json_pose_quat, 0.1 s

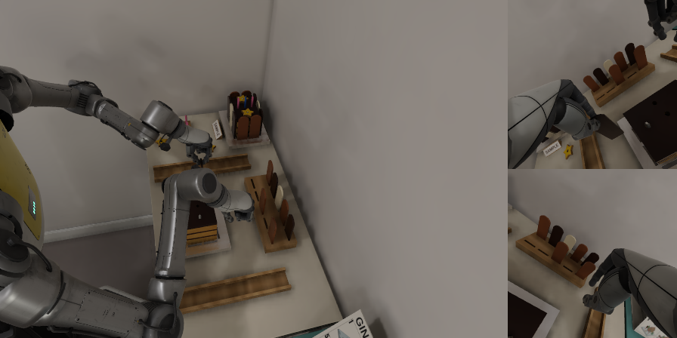R 593 -102 200, 1 0 -100, 98 -21 1, 9, tips 16 32 134, 16 69 135, 7 47 81, -11 44 71. L 575 153 195, 3 -1 -100, -98 21 -3, 0, tips 17 -43 133, 18 -59 134, 7 -49 68, -11 -47 60. Base. Camera 314 -623 1105, 34 56 -75, 90 -44 8
{"right": {"position": [0.593, -0.102, 0.200], "rotation": [0.003, 0.777, 0.630, 0.001], "gripper": 0.009, "thumb": [0.016, 0.032, 0.134], "index": [0.016, 0.069, 0.135], "middle": [0.007, 0.047, 0.081], "ring": [-0.011, 0.044, 0.071]}, "left": {"position": [0.575, 0.153, 0.195], "rotation": [0.010, -0.630, 0.777, -0.013], "gripper": 0.000, "thumb": [0.017, -0.043, 0.133], "index": [0.018, -0.059, 0.134], "middle": [0.007, -0.049, 0.068], "ring": [-0.011, -0.047, 0.060]}, "base": [0.000, 0.000, 0.000]}

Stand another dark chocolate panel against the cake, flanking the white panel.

{"right": {"position": [0.638, -0.134, 0.198], "middle": [0.007, 0.047, 0.080]}, "left": {"position": [0.522, 0.167, 0.185], "thumb": [0.020, -0.072, 0.119], "index": [0.024, -0.030, 0.118], "middle": [0.007, -0.048, 0.068]}}
